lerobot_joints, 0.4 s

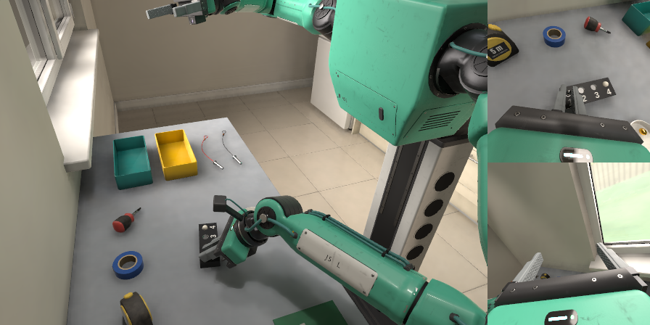R joints 33 88 -22 136 40 -24 -114, 543 -297 450, 88 46 -8, 45 -88 -16, 110. L joints 38 45 -67 117 25 -52 -141, 561 113 34, 59 -40 -70, -56 -83 0, 11. Torso joints 655. Camera 649 609 602, -27 -79 -56, -95 33 0
{"right_j1.pos": 32.9, "right_j2.pos": 88.2, "right_j3.pos": -21.6, "right_j4.pos": 136.4, "right_j5.pos": 39.7, "right_j6.pos": -24.1, "right_j7.pos": -113.9, "right_grip.pos": 100, "left_j1.pos": 38.1, "left_j2.pos": 45.5, "left_j3.pos": -66.7, "left_j4.pos": 117.0, "left_j5.pos": 25.3, "left_j6.pos": -51.8, "left_j7.pos": -140.9, "left_grip.pos": 10, "t1.pos": 655.3}

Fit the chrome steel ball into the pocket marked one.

{"right_j1.pos": 32.9, "right_j2.pos": 88.1, "right_j3.pos": -21.6, "right_j4.pos": 136.4, "right_j5.pos": 39.7, "right_j6.pos": -24.2, "right_j7.pos": -114.0, "right_grip.pos": 100, "left_j1.pos": 38.1, "left_j2.pos": 45.4, "left_j3.pos": -66.8, "left_j4.pos": 116.9, "left_j5.pos": 25.3, "left_j6.pos": -51.8, "left_j7.pos": -141.0, "left_grip.pos": 28, "t1.pos": 655.3}
